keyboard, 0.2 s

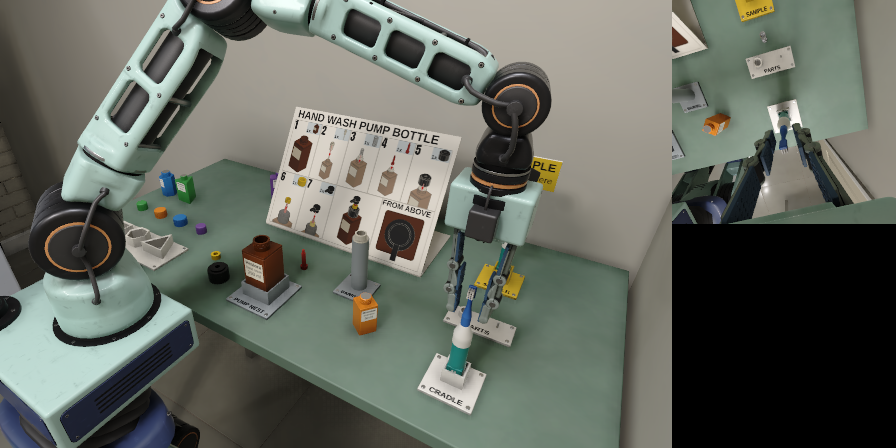R 189 399 459, -1 100 0, 85 1 -52, 32. Base. Camera 563, 0 51 86, 100 0 0

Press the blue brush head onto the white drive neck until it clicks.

> r11 z40
